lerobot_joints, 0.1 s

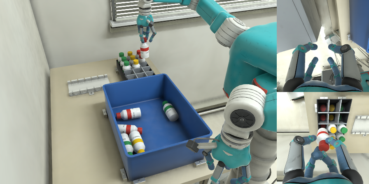R joints 111 130 -102 105 -78 99 -126, 251 -619 222, 0 0 -100, 54 -84 0, 1, tips 0 -31 123, 19 0 127, 0 -17 79, -18 0 127. L joints 115 45 -101 89 -61 77 -15, 482 123 200, -1 1 -100, 27 -96 -1, 43, tips 0 28 123, 28 0 123, 0 -28 123, -28 0 123. Torso joints 389. Base. Camera 818 296 693, -40 -69 -60, -86 50 -1
{"right_j1.pos": 111.4, "right_j2.pos": 129.6, "right_j3.pos": -101.9, "right_j4.pos": 105.2, "right_j5.pos": -78.1, "right_j6.pos": 98.6, "right_j7.pos": -126.1, "right_grip.pos": 1, "right_thumb_x.pos": 0.0, "right_thumb_y.pos": -31.3, "right_thumb_z.pos": 123.3, "right_index_x.pos": 18.7, "right_index_y.pos": 0.0, "right_index_z.pos": 126.9, "right_middle_x.pos": 0.0, "right_middle_y.pos": -17.0, "right_middle_z.pos": 79.4, "right_ring_x.pos": -17.9, "right_ring_y.pos": 0.0, "right_ring_z.pos": 126.5, "left_j1.pos": 115.5, "left_j2.pos": 44.8, "left_j3.pos": -100.5, "left_j4.pos": 89.3, "left_j5.pos": -60.8, "left_j6.pos": 76.7, "left_j7.pos": -14.6, "left_grip.pos": 34, "left_thumb_x.pos": 0.0, "left_thumb_y.pos": 28.1, "left_thumb_z.pos": 123.0, "left_index_x.pos": 27.8, "left_index_y.pos": 0.0, "left_index_z.pos": 123.1, "left_middle_x.pos": 0.0, "left_middle_y.pos": -28.0, "left_middle_z.pos": 123.3, "left_ring_x.pos": -28.1, "left_ring_y.pos": 0.0, "left_ring_z.pos": 123.0, "t1.pos": 389.4, "forward.pos": 0.0, "left.pos": 0.0, "turn_left.pos": 0.0}

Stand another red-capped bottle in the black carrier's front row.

{"right_j1.pos": 111.4, "right_j2.pos": 129.7, "right_j3.pos": -101.8, "right_j4.pos": 105.4, "right_j5.pos": -78.2, "right_j6.pos": 98.6, "right_j7.pos": -126.0, "right_grip.pos": 1, "right_thumb_x.pos": 0.0, "right_thumb_y.pos": -31.2, "right_thumb_z.pos": 123.3, "right_index_x.pos": 11.4, "right_index_y.pos": 0.0, "right_index_z.pos": 124.4, "right_middle_x.pos": 0.0, "right_middle_y.pos": -16.9, "right_middle_z.pos": 79.4, "right_ring_x.pos": -10.8, "right_ring_y.pos": 0.0, "right_ring_z.pos": 124.0, "left_j1.pos": 115.5, "left_j2.pos": 44.8, "left_j3.pos": -100.5, "left_j4.pos": 89.3, "left_j5.pos": -60.8, "left_j6.pos": 76.6, "left_j7.pos": -14.6, "left_grip.pos": 34, "left_thumb_x.pos": 0.0, "left_thumb_y.pos": 27.9, "left_thumb_z.pos": 123.0, "left_index_x.pos": 28.1, "left_index_y.pos": 0.0, "left_index_z.pos": 123.0, "left_middle_x.pos": 0.0, "left_middle_y.pos": -28.1, "left_middle_z.pos": 123.3, "left_ring_x.pos": -28.0, "left_ring_y.pos": 0.0, "left_ring_z.pos": 123.1, "t1.pos": 389.4, "forward.pos": 0.0, "left.pos": 0.0, "turn_left.pos": 0.0}
